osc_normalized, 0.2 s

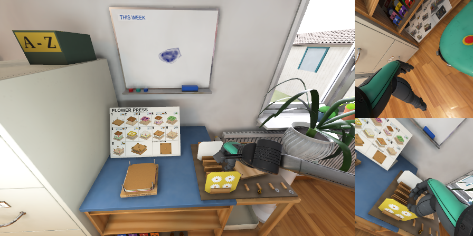R 449 -214 993, 14 0 -99, 99 -3 14, 17, tips 15 31 125, 23 63 125, 6 63 125, -9 40 66, -21 39 59. L 50 374 457, -34 19 -92, -94 -2 34, 96, tips 15 12 123, 21 -106 124, 4 -106 125, -13 -107 122, -28 -104 102. Base. Head -3 26. Camera 119 -6 1392, 87 -5 -50, -6 -100 0

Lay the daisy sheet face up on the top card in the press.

[-0.006, -0.005, -0.013, -0.002, -0.006, 0.004, 0.64, 0.000, 0.000, 0.000, 0.000, 0.000, 0.000, 0.000, 0.000, 0.000, 0.000, 0.000, 0.000, 0.000, 0.000, 0.000, 0.000, 0.000, 0.000, 0.000, 0.000, 0.000, -1.00, 0.000, 0.000, 0.000, 0.000, 0.000, 0.000, 0.000, 0.000, 0.000, 0.000, 0.000, 0.000, 0.000, 0.000, 0.000, 0.000, 0.000, 0.000, 0.000, 0.000]
